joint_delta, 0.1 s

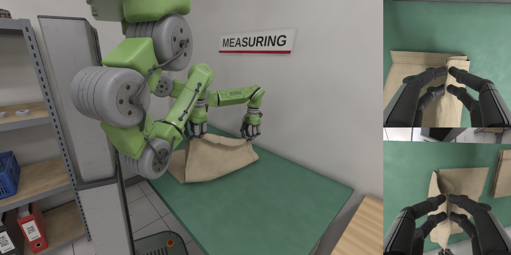R joints -38 -57 68 117 124 158 51, 233 -11 248, 2 27 -96, -27 93 26, 0, tips 18 -9 144, 18 7 144, -18 8 144, -18 -8 145. L joints -9 26 36 34 141 117 -103, 618 110 118, 0 0 -100, 28 -96 0, 0, tips 18 9 144, 18 -7 144, -18 -8 144, -18 7 144. Torso joints 795. Base. Camera -9 -638 566, 32 86 -39, 94 -35 1

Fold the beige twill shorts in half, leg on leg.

R508498497503505498495500t500527483i500463472m500462472r500539471 L497504497498500498503499t500473483i500537473m500537472r500462472 B485550499
